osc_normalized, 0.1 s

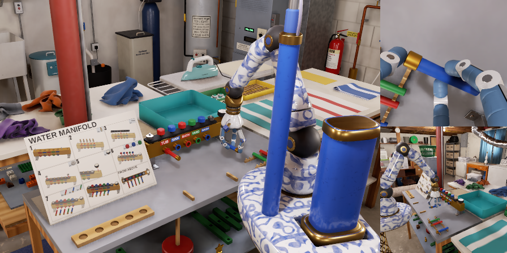R 436 103 86, 0 0 -100, 91 41 0, 38, tips 0 -54 147, 13 3 148, -14 3 149. Base. Camera -983 645 856, 88 -23 -41, -24 -97 2

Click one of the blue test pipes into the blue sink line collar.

[-0.010, 0.169, -0.015, 0.000, 0.000, 0.000, 0.67, 0.000, 0.000, 0.000, 0.000, 0.000, 0.000, 0.000, 0.000, 0.000, 0.000, 0.000, 0.000]
